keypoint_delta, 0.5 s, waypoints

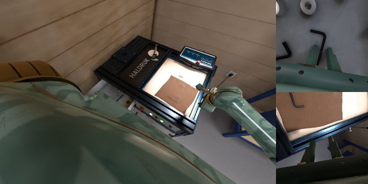R 380 496 224, 24 91 35, 53 -43 74, 33. L -256 746 262, -1 100 0, -91 -1 -42, 24. Base. Head 34 60. Camera 1519, 0 87 50, 100 0 0

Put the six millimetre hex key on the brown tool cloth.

R500500500500500501500500501 L501500501512500505486500493 B500500500
